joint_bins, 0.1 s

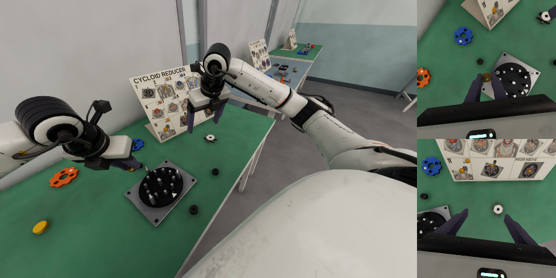R joints 67 53 -48 107 -111 104 46, 516 -301 130, 30 -2 -95, -7 -100 0, 108. L joints 81 19 -74 99 -112 88 44, 508 -9 97, 31 -19 -93, -54 -84 0, 27. Torso joints 338. Base. Camera 137 -49 464, 60 -44 -67, -59 -81 0

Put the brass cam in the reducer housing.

128 128 128 128 128 128 128 215 128 125 128 136 128 128 130 31 128 128 128 128
